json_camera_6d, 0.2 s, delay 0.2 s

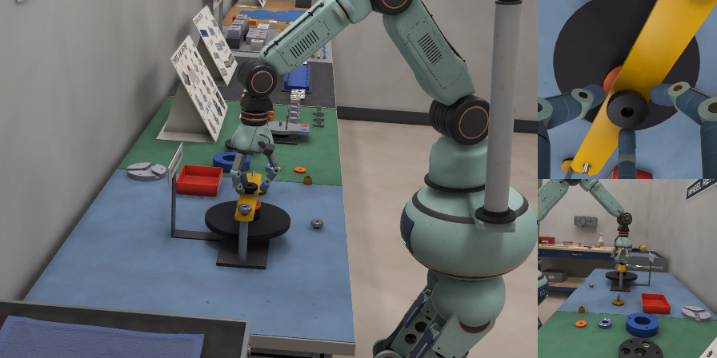R -44 13 1778, -7 93 35, -99 -10 7, 48, tips 0 -32 146, 28 16 146, -28 16 147. Base. Camera 1648, 6 -93 -36
{"arm": {"position": [-0.044, 0.013, 1.778], "rotation": [-0.100, 0.345, -0.933, -0.992, -0.101, 0.069], "gripper": 0.048, "thumb": [0.000, -0.032, 0.146], "index": [0.028, 0.016, 0.146], "middle": [-0.028, 0.016, 0.147]}, "base": [0.000, 0.000, 0.000]}

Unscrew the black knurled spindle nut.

{"arm": {"position": [-0.044, 0.013, 1.778], "rotation": [-0.841, 0.140, -0.523, -0.537, -0.333, 0.775], "gripper": 0.048, "thumb": [0.000, -0.031, 0.146], "index": [0.028, 0.016, 0.146], "middle": [-0.028, 0.016, 0.147]}, "base": [0.000, 0.000, 0.000]}
